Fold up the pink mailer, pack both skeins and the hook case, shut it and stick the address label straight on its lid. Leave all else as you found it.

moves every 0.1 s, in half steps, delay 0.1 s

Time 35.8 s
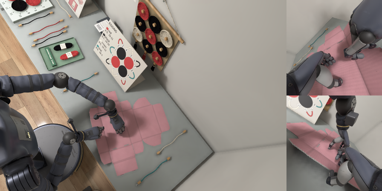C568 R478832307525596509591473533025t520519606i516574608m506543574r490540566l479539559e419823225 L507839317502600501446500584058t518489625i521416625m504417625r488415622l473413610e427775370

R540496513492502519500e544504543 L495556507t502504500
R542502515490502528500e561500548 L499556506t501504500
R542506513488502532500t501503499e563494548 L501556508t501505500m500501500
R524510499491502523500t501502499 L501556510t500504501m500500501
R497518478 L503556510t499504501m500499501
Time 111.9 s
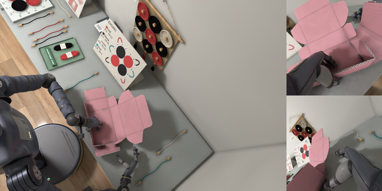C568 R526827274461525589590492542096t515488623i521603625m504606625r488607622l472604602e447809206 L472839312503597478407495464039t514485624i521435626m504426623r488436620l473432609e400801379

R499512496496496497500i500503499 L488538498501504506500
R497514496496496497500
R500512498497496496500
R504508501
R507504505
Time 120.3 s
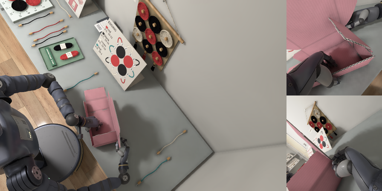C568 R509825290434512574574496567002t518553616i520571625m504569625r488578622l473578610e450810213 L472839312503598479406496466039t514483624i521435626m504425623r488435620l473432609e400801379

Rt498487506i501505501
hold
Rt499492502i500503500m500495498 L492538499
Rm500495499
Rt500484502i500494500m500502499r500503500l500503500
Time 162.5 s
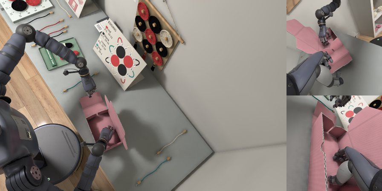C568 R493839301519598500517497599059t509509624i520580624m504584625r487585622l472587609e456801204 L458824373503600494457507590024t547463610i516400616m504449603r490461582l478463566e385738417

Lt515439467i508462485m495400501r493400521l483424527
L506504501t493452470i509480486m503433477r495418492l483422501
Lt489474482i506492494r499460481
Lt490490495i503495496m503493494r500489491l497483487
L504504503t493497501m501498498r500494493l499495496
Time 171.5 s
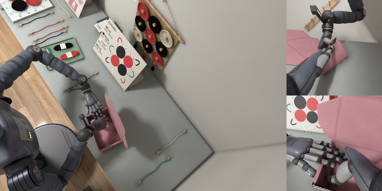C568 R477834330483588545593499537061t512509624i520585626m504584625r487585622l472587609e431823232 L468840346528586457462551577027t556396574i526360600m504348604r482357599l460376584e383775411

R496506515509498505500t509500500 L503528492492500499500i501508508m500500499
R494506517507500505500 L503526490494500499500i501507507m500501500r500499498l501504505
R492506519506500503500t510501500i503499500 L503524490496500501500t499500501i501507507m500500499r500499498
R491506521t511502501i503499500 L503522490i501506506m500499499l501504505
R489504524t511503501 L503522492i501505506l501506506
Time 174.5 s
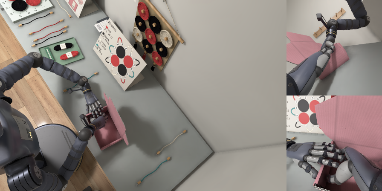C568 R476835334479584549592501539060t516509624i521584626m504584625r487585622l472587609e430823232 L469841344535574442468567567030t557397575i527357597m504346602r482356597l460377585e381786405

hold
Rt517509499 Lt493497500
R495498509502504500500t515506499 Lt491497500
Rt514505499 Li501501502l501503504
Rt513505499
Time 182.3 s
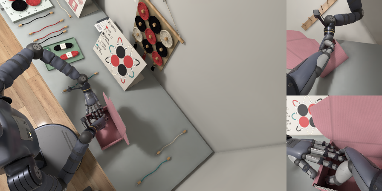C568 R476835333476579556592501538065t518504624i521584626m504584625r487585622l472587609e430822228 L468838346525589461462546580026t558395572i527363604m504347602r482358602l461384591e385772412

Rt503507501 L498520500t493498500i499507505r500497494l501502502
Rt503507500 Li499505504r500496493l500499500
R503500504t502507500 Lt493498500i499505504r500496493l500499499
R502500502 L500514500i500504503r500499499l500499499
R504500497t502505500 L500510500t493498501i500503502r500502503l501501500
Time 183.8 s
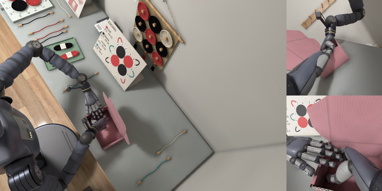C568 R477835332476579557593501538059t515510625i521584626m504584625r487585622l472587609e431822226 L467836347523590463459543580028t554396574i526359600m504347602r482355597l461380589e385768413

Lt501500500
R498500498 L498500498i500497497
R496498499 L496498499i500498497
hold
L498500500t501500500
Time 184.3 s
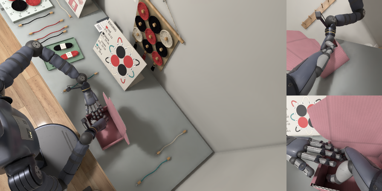C568 R477834332476579557593501538059t515510625i521584626m504584625r487585622l472587609e430822226 L467835346523590463459543580030t556396574i526357598m504347602r482355597l461379588e384768413

Li500499498
hold
R505500493498498498500 L498496502
R519498477487490494500 L497482506t499500500
R531496460474486487500 L492470515
R534496451459492479500 L482466529
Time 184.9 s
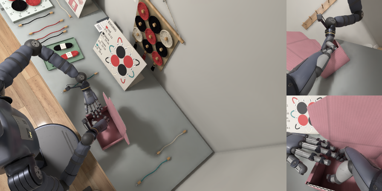C568 R479834328477584550591500542059t515510625i521584626m504584625r487585622l472587609e434821225 L466833348523590463459543580029t556396574i526359600m504347602r482355597l461379588e384766414

R533500447448498475500 L473462542494496501500
R533504443446498473500 L468458547480482499500
R529512444452496476500 L468458549467472496500
R518522453463490481500 L473460552463468497500
R507530465474488487500 L483462555464466499500
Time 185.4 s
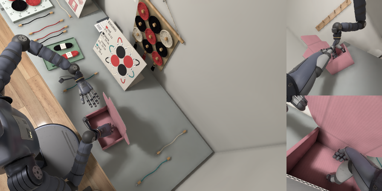C568 R489837311497600505588500547059t515510625i521584626m504584625r487585622l472587609e447815222 L458820361532581451447558562029t556396574i526359600m504347602r482355597l461379588e363765419

R502534482489492493500 L503468554464466501500
R499534494 L524470547464466503500
Rt497499500 L549470538464466505500
Rt496499500 L570470527465466507500
R499534496498500500500t496499500 L579470520465464507500
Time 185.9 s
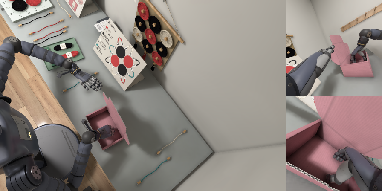C568 R489839309500600501587499550059t518510624i521584625m504584625r487585622l472587609e448814221 L465811371547565440433570524029t556396574i526359600m504347602r482355597l461379588e356769417

Rt495499500m500501501 L581472517467464506500
L581474515467466506500l500501501
Rt495499500i500501500m500502501 L574478512469468506500l499498497
R499534494t494499501 L559484506474474503500
Ri500502500 L543490502482482502500
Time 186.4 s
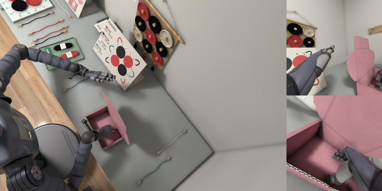C568 R489839309501600501587499550059t517509624i521583625m504583625r487585622l472587609e448815221 L485803375562549439428567481029t556396574i526359600m504347602r482355597l461380589e362780413

Rt493500501 L524496501
Rt493499500m500503501
hold
Rt492499500
hold
Rt492499500
Rt491499499 L508504499
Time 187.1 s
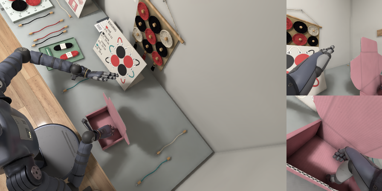C568 R489839309500600501587500550059t517510625i521584625m504584625r487585622l472587609e448815222 L488802376565546440429565473029t556396574i526359600m504347602r482355597l460379588e364784410

Rm501504501 L510504499
hold
Rt491499500
Rt490499500
Rm501504502
Lt501501501i500498498l500501500
Rt489498499 Lt516514509i499505505m500504505r500501501
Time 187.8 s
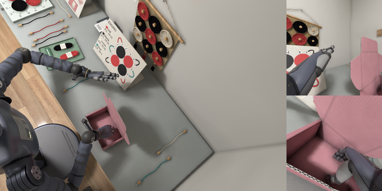C568 R489839309500600501587500549060t516510624i521585625m504584625r487585622l472587609e448815222 L489802375565546440429565473029t556396574i526359600m504347602r482355597l460379588e365784410

Lt522541526i497517514m500517514r501509509l501500499
Ri500499500 Lt506570542i496527520m500530518r503515513l504503503
Rm501505502 Lt466588542i496527517m500535516r504529519l508509508
Lt446577525i498518510m500526510r504527515l509512510
Rt488499500 Lt451549507i499511505m500518504r502519509
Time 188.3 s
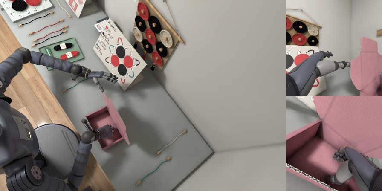C568 R489839309501600501587499549060t516509624i521584625m504584625r487585622l472587609e448815222 L489802375565546440429565473078t556477623i522387621m504381622r486378615l467389597e365784410

Lt476524498m500509502r501510504
Rm501506501 Ll501502501
Lt494504499
Rt488498499 Ll502502501
hold
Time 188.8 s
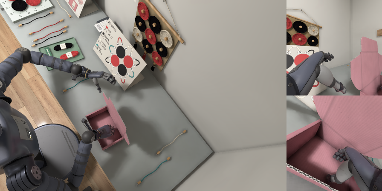C568 R489839309500600501587500549060t516510625i521584625m504585625r487585622l472587609e448815222 L489802375565546440429565473096t517513623i521394624m504394625r487393621l471396602e365784410

L508504499500498500500t499496501i500506502m500503500r500504500l500502501
L526508499496496501500t500488502i500510502m500512500r500512500l500507504
Rt488498498m500504501 L546514496492494503500t500491501i500509501
L547514478t500494500m500505500r500505500
L539512457498498500500t500498500m499500500r500502500
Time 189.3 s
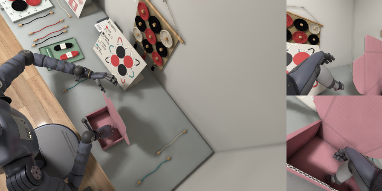C568 R489839309500600501587499549060t515509624i521584625m504585625r487585622l472587609e448815222 L495804375566545440429563469084t515502625i521404626m504404625r487404621l472403606e369787408

Rm500504502 L527510448t500484501i500508501m500505500
L516510451t500494501i500503501m500502500
Rt490499500 L494506458t500502500i500499500r500501500
Rt491499500i500501500m500503502 L473506465i500496499
Rt492499500 L465504466t500506499i500498499
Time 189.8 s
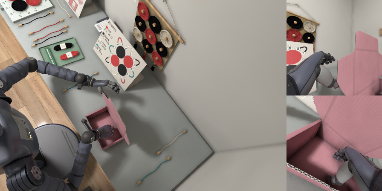C568 R489839309501600501587499550061t512509624i521584625m504585625r487585622l472587609e448815222 L497806362567544440430564468076t515497625i521407626m504406625r487405621l472404607e373795401

Rt494500500 L471502462t500504499
Rt496500500m500504502 L482500454
Rt497501500 L495498448t503504499
Rt498501500 L511498444t506504499
Rt499501501 L525496444t508503500
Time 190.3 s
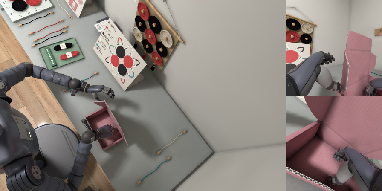C568 R489839309501600500587499550062t510508624i521585625m504584625r487585622l472587609e448815221 L490805352567545441430564469081t509501624i521406625m504406625r487405621l472404607e366802396

Rt500502501 L538496455t509502501
Rt500502501 L548498467t509500501
Rt501502500 L559500486
Rt502502500 L565502501t505496501
Rt503501500 L549502508t502495501
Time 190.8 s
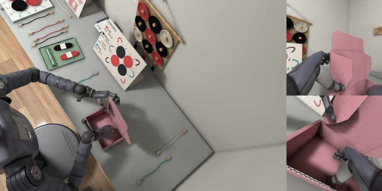C568 R489839309501600500587499550061t511509624i521585625m505585626r487585622l472587609e448815221 L501804344567544440429564469086t518506624i521406625m504406625r487405621l472404607e376806389

Rt503502500m499504501 Lt500493501
Rt504502501 L479500497t499493501
Rm498504501 L442500490t498492501
Rt505503501 L432498505t497494501
L439494530t497496500
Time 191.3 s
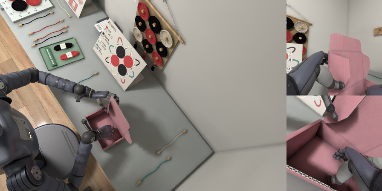C568 R489839309501600500586499551061t512509624i521585625m505585625r487585622l472587609e448815221 L496804343567544440429563468079t518500625i521406625m504406625r487405621l472404607e375806389

Rt506502501m498503501 L441490558t497498500
L441486572t498502500
Rt507503500 L463490553t499504500
Rm499502501 L490498519
Ri500499500
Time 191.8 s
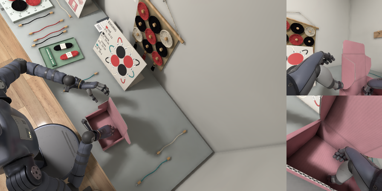C568 R489839309501600500586499551062t512509624i521585625m504585625r487585622l472587609e448814221 L481800357567544440430564468079t515500625i521406625m504406625r487405621l472404607e357799399

Rt508504501
Rt508504501m499502502
Rt509504501
Rm499501502 L504502503
Rt509505501 L504504503
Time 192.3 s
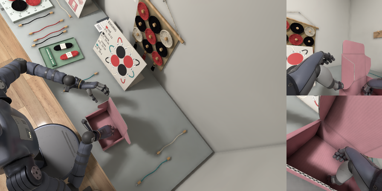C568 R489839308501600500586499551062t513508624i521584625m504585625r487585622l472587609e448814221 L482800356567544440430564468080t515500625i521406625m504406625r487405621l472404607e357799400

Rt510505501 L504504503
hold
Rm498501501
Rt510506501
R498520498t511497501i500508500m498510501r500508500l501505499 L490506519497490508500t500494500i500506500m500505500r500505500l500508503
R498488498t510493501i500510500m498514500r500510500l500507498e508496501 L461514556493468523500t500491500
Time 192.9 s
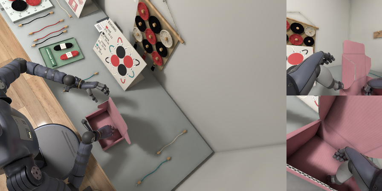C568 R489839308501600500586499551061t514509625i521584625m504585625r487585622l472587609e448814221 L481800357567545441430563468080t515500625i521406625m504406625r487405621l472404607e357798400

R498450500t508491500m498515500 L437520585491450536500t500497500i500506500m500505500r500506500e411536451
R500412500t496493500m500507500l499504498 L426518595491444538500t500497500i500504500m500505500r500505500e421526452
R506404485506498501500t493497499m501498500 L426516595491444538500i500502500m500501500
R522420457516492502500t493499499m502495500 L428520594489444540500t500484499i500508500m500504499
R535440429528486500500 L432520594489442540500t500500499i500501500m500501500
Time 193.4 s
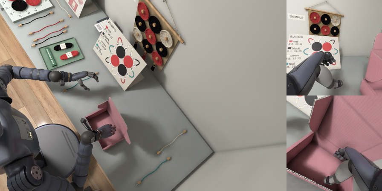C568 R490821306500600503586499552081t518500625i521594625m503597626r487595622l473592608e455812223 L464805381571563468437536432065t515493625i521414625m504413625r487413621l472412610e339805390

R535450413540480501500 L432520592491442540500t501485499i500509500m500507500e492498499
R532452409546478500500 L430518592491444540500t500506500i500497500m500500501e506492511
R530452409550478499500e421438365 L430518596491444540500e518492516
R528458420548480500500e424448401 L433522600489444542500e529492520
R526468436536486499500 L435522600489444542500e538490525
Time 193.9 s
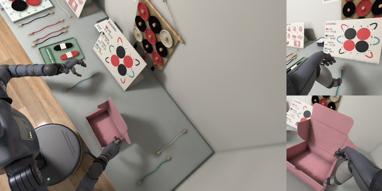C568 R499807284496591541574475562080t516500624i521594625m504595626r487595622l473592608e444799189 L445811408553585495473511404060t515489624i521416625m504415626r487414621l472412610e336804390

R521480459522494499500 L435520600489444542500e542488527
R510492481 L435520600491444540500e544486526
L435522602491444540500e546482528
L435522602489442542500e551478532
L439520591491448538500
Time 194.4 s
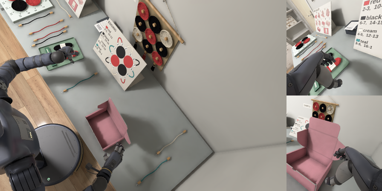C568 R502802277494584553571466561080t516500624i521594625m504595626r487595622l473592608e435794181 L425817435518598504523500403062t515491624i521415625m504415626r487414621l472412610e346800397

L453514571494460529500
R500502500 L470510546496474519500
L487504520499488508500
hold
hold
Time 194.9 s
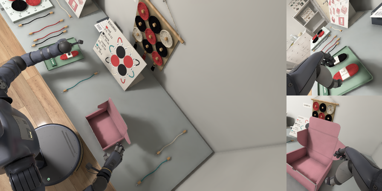C568 R502803277494585553572467561080t516500624i521594625m504595626r487595622l473592608e435794181 L415820449499600502547502412062t515491624i521415625m504415626r487414621l472412610e355796402

hold
L502500502
L503520504500502502500
L505558505500506502500
L505578505500508500500
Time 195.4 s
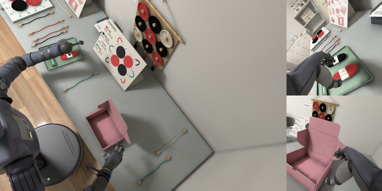C568 R502803277494585553572467561080t516500624i521594625m504595626r487595622l473592608e435794181 L416823449498600502546503411062t515491624i521415625m504415626r487414621l472412610e355797401

L503570504
L500550502
L500530500e496504497
L500516500
hold
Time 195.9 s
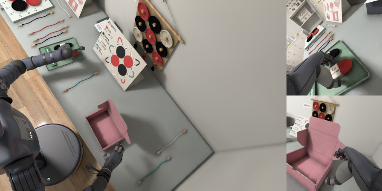C568 R502803277494585553572467561080t516500624i521594625m504595626r487595622l473592608e435794181 L416838450498600502544503410062t515491624i521415625m504415626r487414621l472412610e353801398

hold
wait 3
L496498499
L496496497
hold
hold
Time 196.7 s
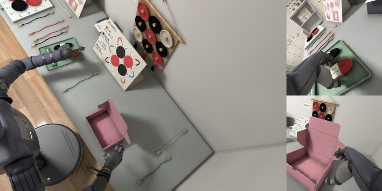C568 R502803277494585553572467561080t516500624i521594625m504595626r487595622l473592608e436794181 L416838450498600502544503410062t515491624i521415625m504415626r487414621l472412610e352801398

hold
Lt500495500i500505500m500505499r500505500l500504500
hold
Lt500495500i500505500m500505500r500505500
Lt500496500i500505500m500505500r500505500l500503499
Lt500496500i500505500m500505500r500505500l500503500
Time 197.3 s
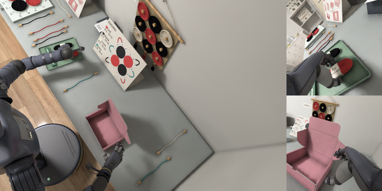C568 R502803277494585553572467561080t516500624i521594625m504595626r487595622l473592608e436794181 L416838450498600502544503410052t515487624i521420625m504420625r488419621l472416610e352801398

Lt500496500i500505500m500505500r500505500l500504500
Lt500496500i500505500m500505500r500505500l500505500
Lt500501500i500501500m500505500r500505500
Lt499500500m499500500r500505500l500505500
Lt500492499i500503500m500501500r500504500l500506500
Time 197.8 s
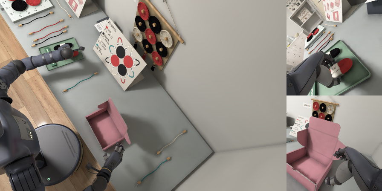C568 R502803277494585553572467561080t516500624i521594625m504595626r487595622l473592608e436794181 L416838450498600502544503410044t515485625i521425625m504427625r488427621l472423609e352801398

Lt501482497i500508499m500502499
Lt502477495i500511498m501505498r500503499
Lt501479496r500504499
Lt500479495i499514497m500508498l500502500
Lt500481496
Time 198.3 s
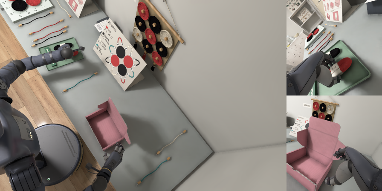C568 R502803277494585553572467561080t516500624i521594625m504595626r487595622l473592608e436794181 L416838450498600502544503410037t516479624i521427625m504427625r487429621l472429609e352801398

Li499514497r501504499l500502500
hold
L498496500
L500482500
L500464500t501480495i500512497m500506499r500502500l500502500
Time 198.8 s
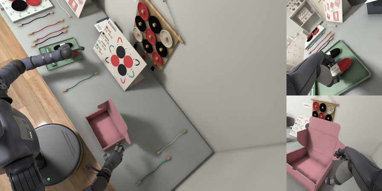C568 R502803277494585553572467561080t516500624i521594625m504595626r487595622l473592608e436794181 L416837450498600502544503410033t515477624i520430625m504430624r488431621l472431609e352800398

L500442500
L504436485500504500500
L510452450500510502500
L516472423500514502500e487476520
L520480407502524502500e472438548
